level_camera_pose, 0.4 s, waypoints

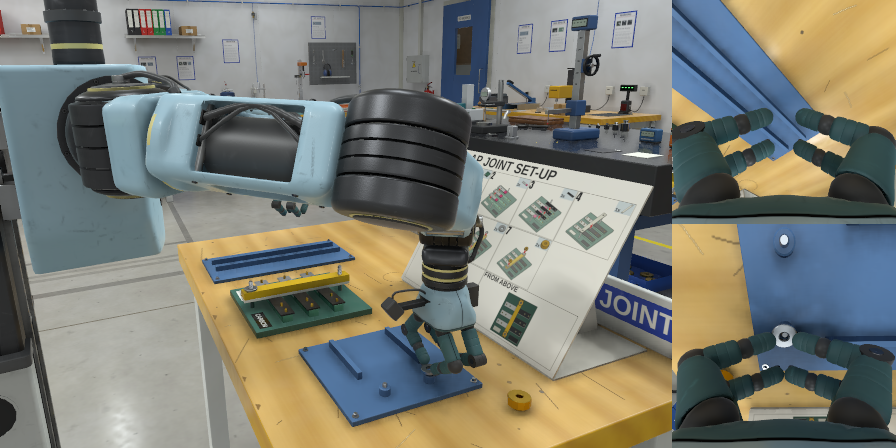R 138 405 650, 0 100 0, -40 0 92, 13, tips 19 -14 109, 19 15 109, -19 8 105, -19 -8 105. L -110 338 1237, 0 100 0, 31 0 95, 19, tips 19 18 109, 19 -17 109, -19 -17 109, -19 17 109. Base. Camera 425, -1 28 96, 100 2 0
R535601413500600500460500592013t500500500i500500500m500500500r500500500 L472585559500600500531500595019t500500500i500500500m500500500r500500500 B500500500

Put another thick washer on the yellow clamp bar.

R532589419500600500460500592000t500504498i500493496 L472584559500600500531500595019t500499500
